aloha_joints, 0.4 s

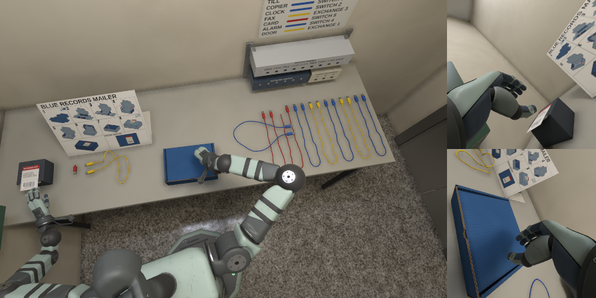R joints 131 59 44 128 41 17 -49, 468 -207 989, 4 0 -100, 94 34 4, 28, tips 13 19 105, 18 59 105, 3 60 105, -11 60 102. L joints 100 72 19 96 -70 29 -96, 551 478 994, 85 14 -50, -50 -9 -86, 36, tips 13 -15 105, 18 -63 105, 3 -64 106, -11 -64 102. Torso joints 763. Base. Camera 96 -184 2084, 33 -11 -94, -33 -94 0
[1.749, 1.259, 0.339, 1.669, -1.220, 0.513, -1.674, 0.44, 0.013, -0.015, 0.105, 0.018, -0.063, 0.105, 0.003, -0.064, 0.106, -0.011, -0.064, 0.102, 2.282, 1.021, 0.769, 2.231, 0.715, 0.301, -0.861, 0.35, 0.013, 0.019, 0.105, 0.018, 0.059, 0.105, 0.003, 0.060, 0.105, -0.011, 0.060, 0.102, 0.763, 0.000, 0.000, 0.000]

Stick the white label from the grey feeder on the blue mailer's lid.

[1.749, 1.253, 0.341, 1.672, -1.219, 0.518, -1.678, 0.44, 0.013, -0.015, 0.105, 0.018, -0.063, 0.105, 0.003, -0.064, 0.106, -0.011, -0.064, 0.102, 2.280, 1.027, 0.766, 2.224, 0.710, 0.296, -0.871, 0.35, 0.013, 0.019, 0.105, 0.018, 0.060, 0.106, 0.003, 0.059, 0.106, -0.011, 0.060, 0.102, 0.763, -0.004, 0.017, 0.026]
